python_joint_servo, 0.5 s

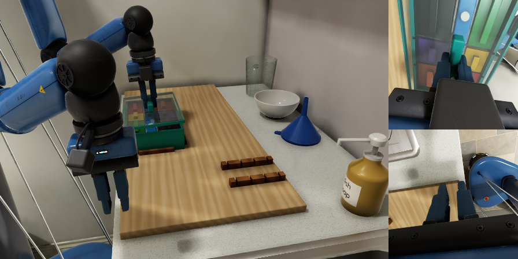R joints 40 -7 125 0 -114 -130, 310 -408 111, 4 -4 -100, -100 0 -4, 17. L joints -33 3 114 0 -114 -57, 390 11 115, 5 -3 -100, -100 0 -5, 15. Torso joints 831. Base. Camera 369 -827 445, 16 88 -45, 98 -18 -2
right.servo_j([0.696, -0.131, 2.183, -0.001, -1.998, -2.268])
right.gripper.move(0.017)
left.servo_j([-0.580, 0.061, 1.987, 0.002, -1.987, -0.988])
left.gripper.move(0.015)
torso.move(0.831)
base.move(0.000, 0.000, 0.000)

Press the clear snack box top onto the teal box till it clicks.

right.servo_j([0.696, -0.131, 2.184, -0.001, -1.998, -2.268])
left.servo_j([-0.580, 0.080, 1.910, 0.002, -1.985, -0.988])
left.gripper.move(0.000)
